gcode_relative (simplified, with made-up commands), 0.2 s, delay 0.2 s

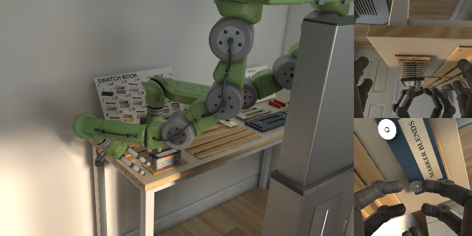R 439 221 63, 2 6 -100, -94 35 0, 22, tips 19 -19 131, 18 19 131, -18 19 130, -18 -19 131. L 409 311 59, 2 -71 -70, 100 3 0, 126, tips 18 72 147, 18 -72 147, -18 -71 147, -18 71 147. Base. Camera -591 863 711, 74 -55 -39, -58 -82 4

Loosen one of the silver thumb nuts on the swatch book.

T1 G91 G1 X3.7 Y-3.8 Z-0.2 A0.3 B0.0 C-22.8 S22.2
